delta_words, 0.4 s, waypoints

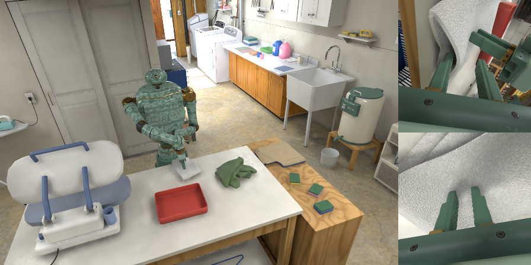R -200 1132 1443, 9 99 -6, -24 8 97, 20. L -231 1113 1540, 11 43 -90, 12 -90 -42, 34. Base. Camera 1162, -4 51 86, 100 8 0

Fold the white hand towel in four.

R down 2 tipaway 0 L left 10 up 1 away 26 tipaway 0
